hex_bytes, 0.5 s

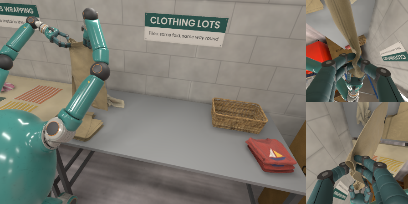R -381 292 1122, -30 78 55, -30 48 -83, 0, tips 0 -15 145, 12 1 146, -12 0 146. L -525 299 1174, 87 48 -7, 30 -42 85, 0, tips 0 5 145, 12 -11 147, -12 -12 146. Base. Camera 828, 2 52 85, 100 -4 0

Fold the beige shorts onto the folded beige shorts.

8667FF7CA8017DD82BFFF80080080080080080080080080079E83284582D7E5804FFF800800800800800800800800800800800800
